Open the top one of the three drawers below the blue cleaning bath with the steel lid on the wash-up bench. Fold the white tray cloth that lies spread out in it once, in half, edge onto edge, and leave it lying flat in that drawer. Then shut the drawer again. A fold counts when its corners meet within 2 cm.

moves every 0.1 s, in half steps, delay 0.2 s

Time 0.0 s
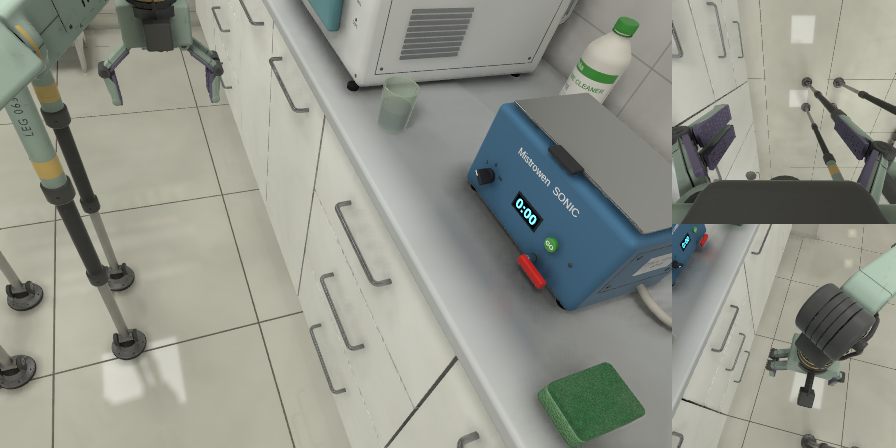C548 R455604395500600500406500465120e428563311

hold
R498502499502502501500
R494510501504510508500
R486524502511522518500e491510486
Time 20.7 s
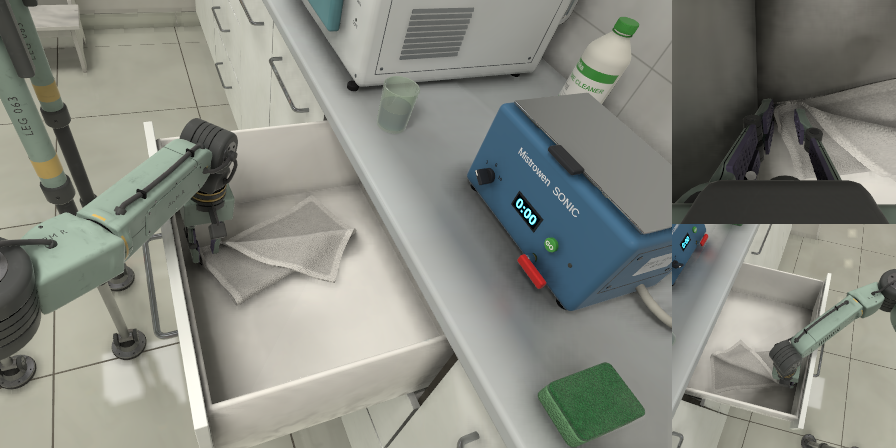C548 R465679385491600497591510541027e433602306

R539458495499560494506e503474500
R552462491499558494500e503482502
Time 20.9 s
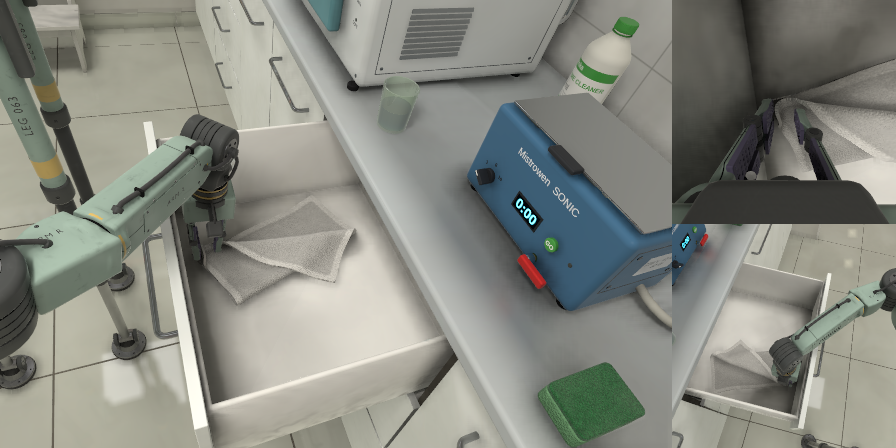C548 R467675385493600498597507521028e433600305

R563468490501560496500
R574478488502562494500e512492514
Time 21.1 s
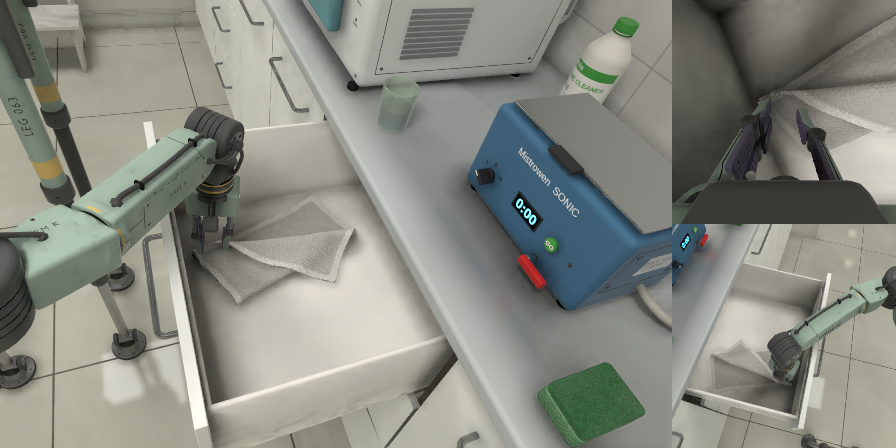C548 R472670384495600499600505501033e433598306

R581490486502560494503e515496516
R589496485502560494500e515500516
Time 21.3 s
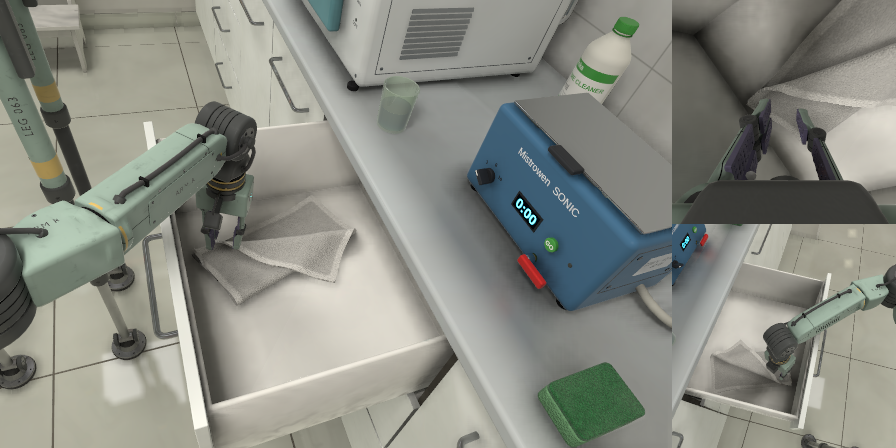C548 R479667383496600501598504479033e434597307

R591500486502560494503e520504523
R590506488502558494500e522508524
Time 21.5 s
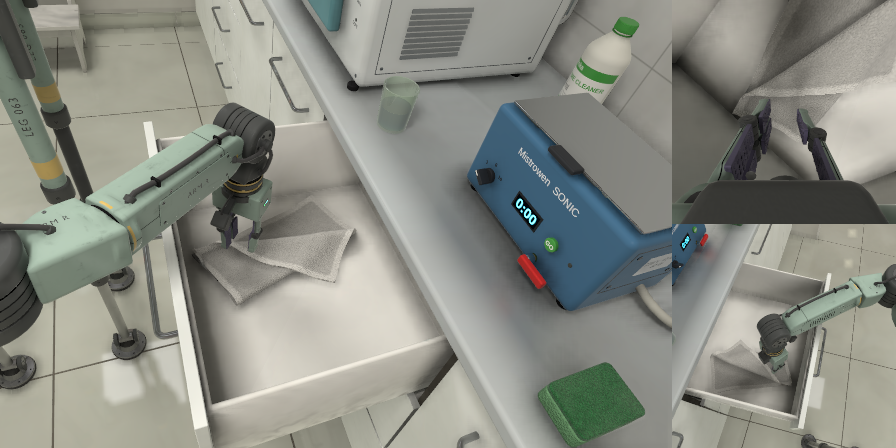C548 R487666381498600502591503458036e436597309

R587508488505558494500e521510526
R581512486505558494500e519510524
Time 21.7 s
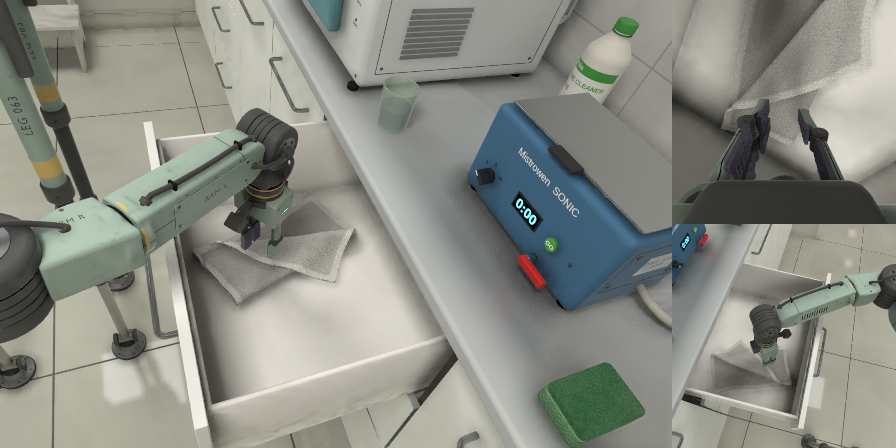C548 R497667380500600503580502439038e438598311

R575514487506560495504
R566512489506560495500
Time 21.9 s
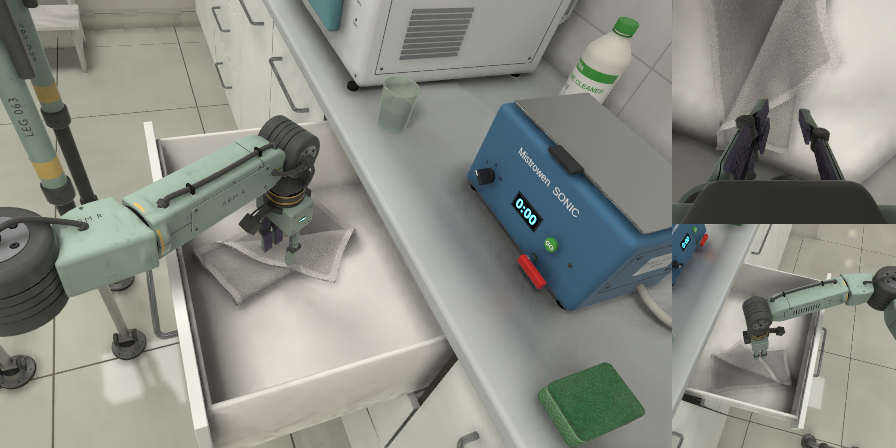C548 R506667379502600504565502424038e440599314

R560512490506558495500
R554512491508558496500e514510521
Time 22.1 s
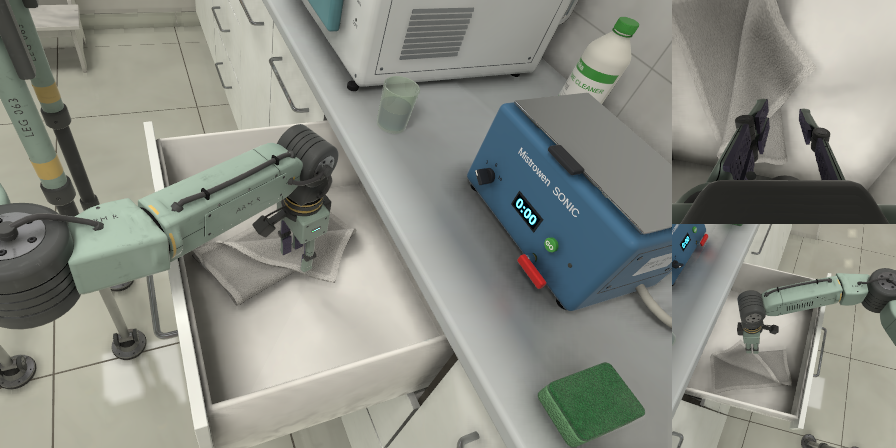C548 R513669377505600506547503412042e442601316

R546512492507556498500e511506516
R527506498504536498500
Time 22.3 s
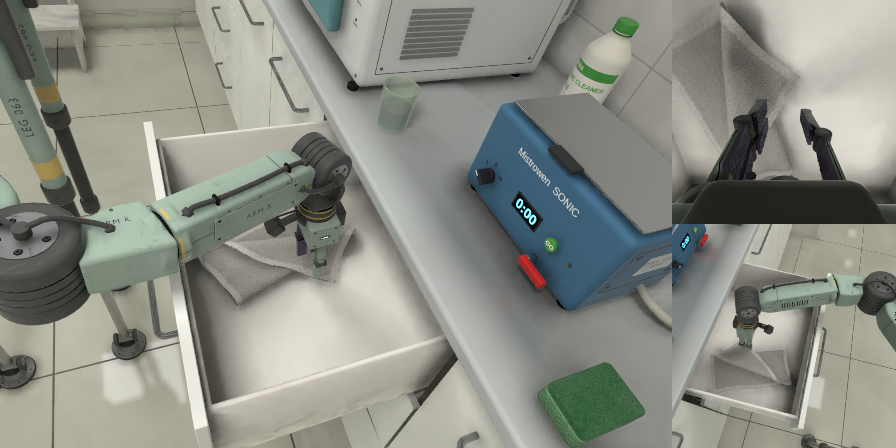C548 R519670377507600507528504404042e443602319

hold
hold
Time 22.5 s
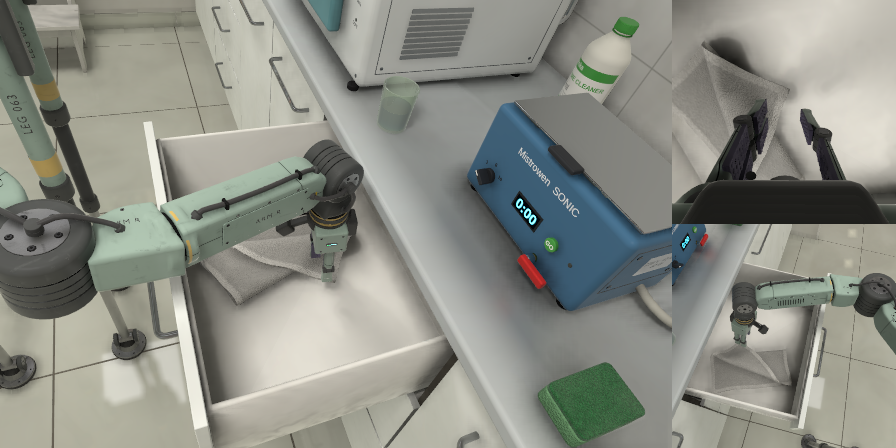C548 R524671376509599508509507401042e444603320

R498500499
hold
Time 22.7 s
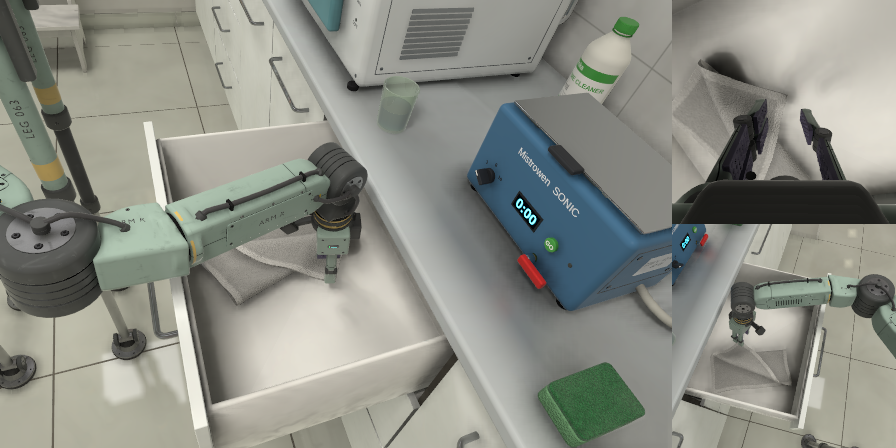C548 R524671376509599508506507400042e444603320

hold
R507530508
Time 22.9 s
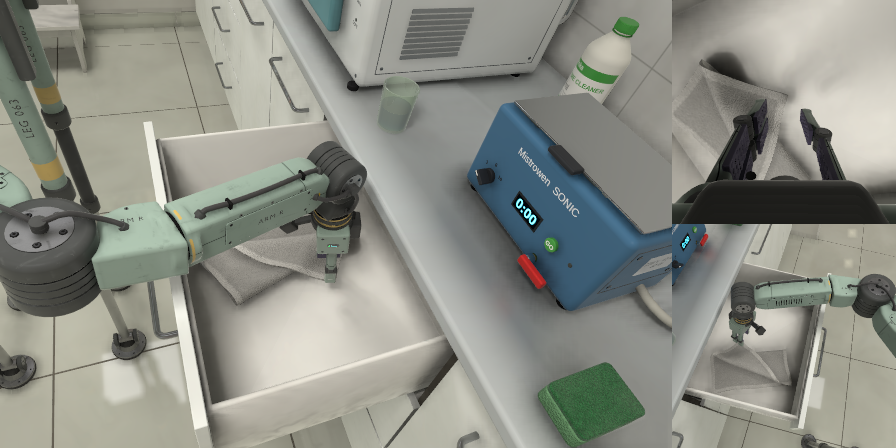C548 R524671376510599508507507400042e444603320

R512556514
R510562513500500500500
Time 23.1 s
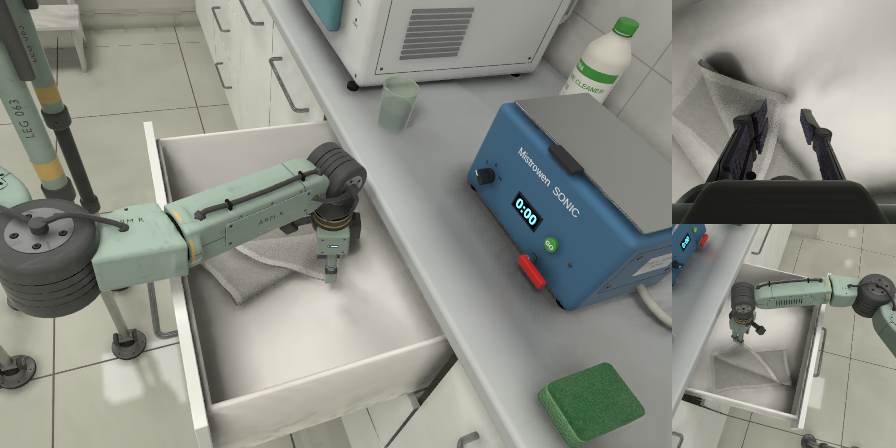C548 R524671376510599508507507400042e444604320

R505540506501500498494
R500520503
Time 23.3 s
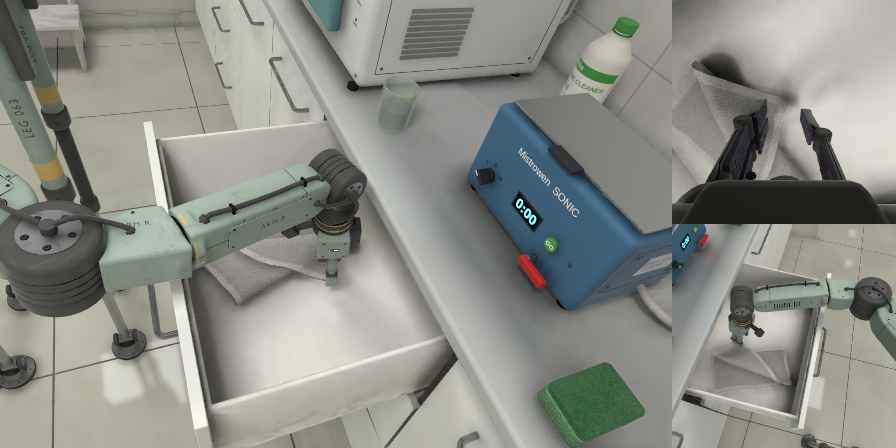C548 R526678378509599508507507400042e445608323

R500510507500500500487
R500502510e502494507
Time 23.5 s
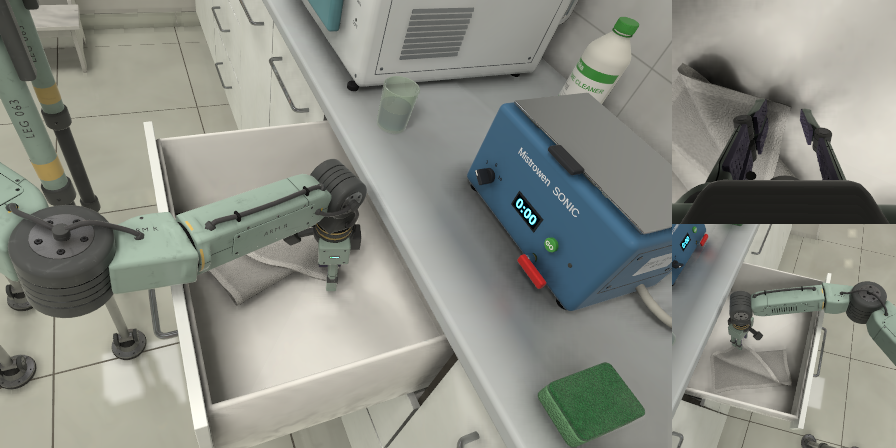C548 R526682378510599508507508401039e445610323

R500502510498500499488e502490504
R500502507e504498505
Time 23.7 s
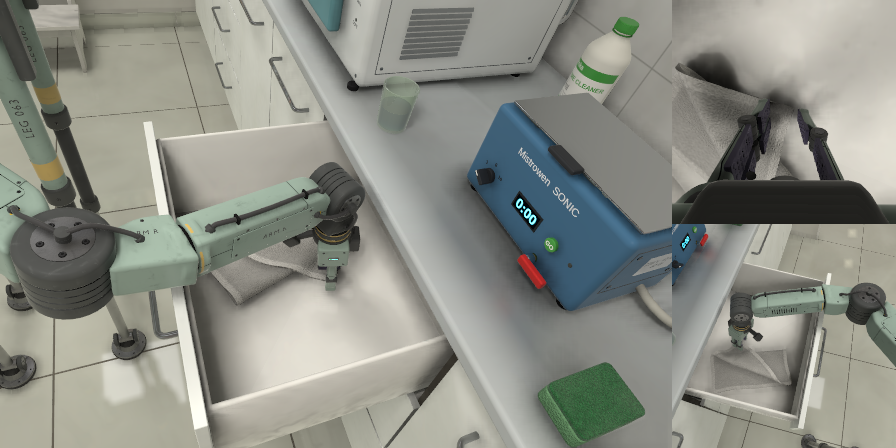C548 R526682379509599508507508401030e446609324

R498502509500500500490e504504505
R500504510e500498503
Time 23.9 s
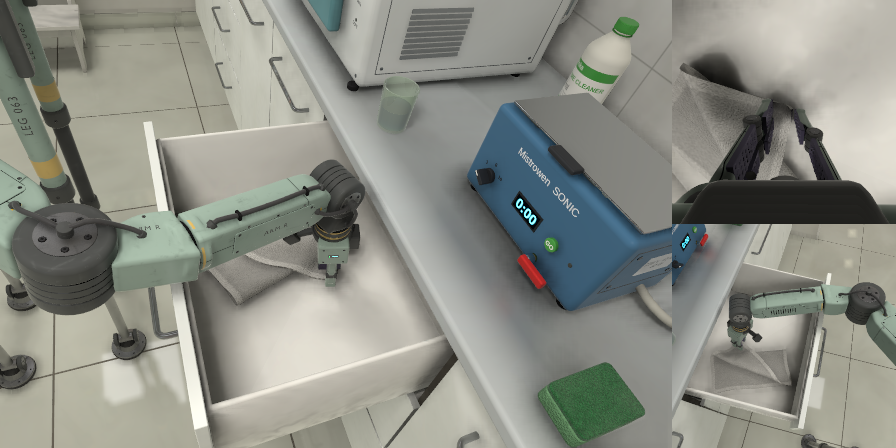C548 R526682380510599508507507401022e446609324

R500502510500500500491e504500505
R500502510500500500493
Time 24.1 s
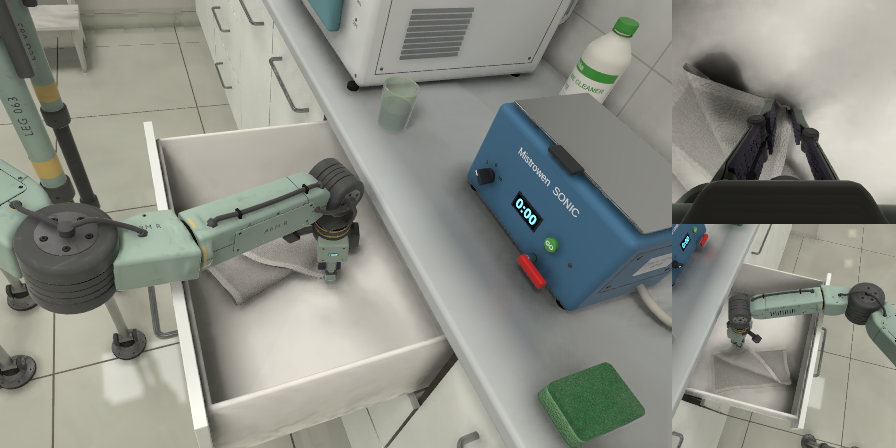C548 R526682381510599508507507401015e446609325

R498502509500500500494
R499502504
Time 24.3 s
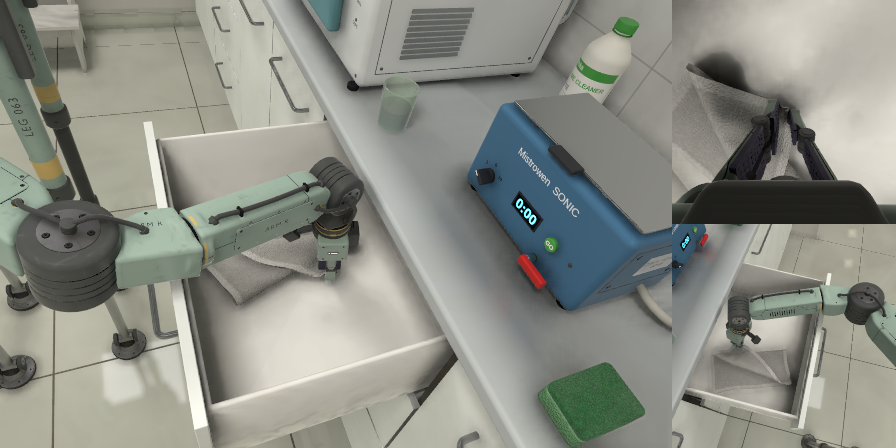C548 R526682382510599508507507401008e447609325

hold
hold
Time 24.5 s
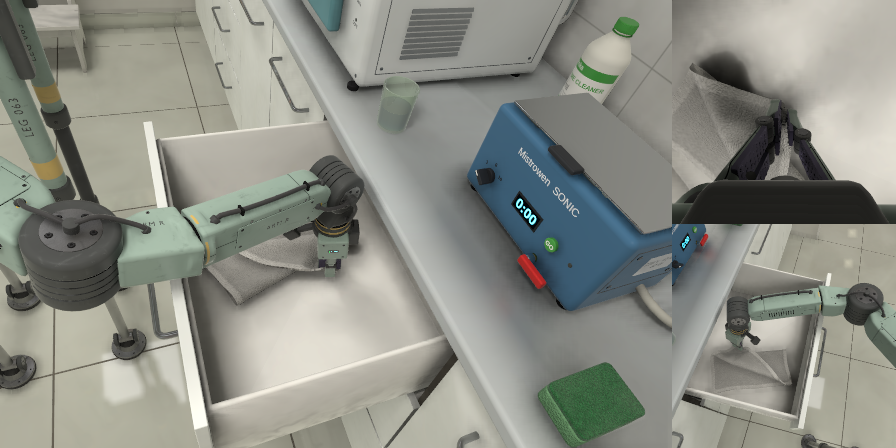C548 R526682382510599508507507401005e447609325

hold
R499502502500500500490
R498492506502498497500
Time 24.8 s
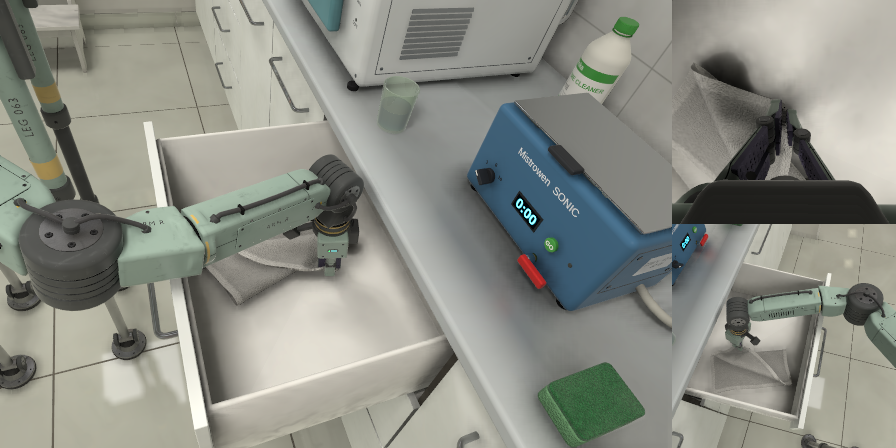C548 R526682382510599508507507401005e447609325

R496472512504492491500
R494452521507488488500
